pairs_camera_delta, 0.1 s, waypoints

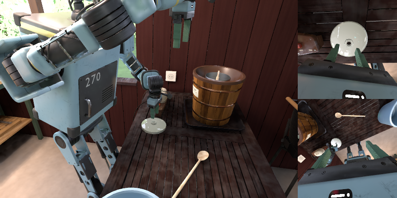R 113 -201 620, 0 88 47, -40 43 -81, 110. L 35 91 1080, 0 88 48, -43 44 -79, 50. Base. Camera 675, 0 -88 -47

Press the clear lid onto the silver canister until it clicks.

R: position x=+0 y=+0 z=+0 rotation rx=+0.0 ry=+0.2 rz=-0.1 | L: position x=+0 y=-1 z=+1 rotation rx=-0.1 ry=+0.0 rz=-0.1 | base forward=+0 left=+0 turn_left=+0.0
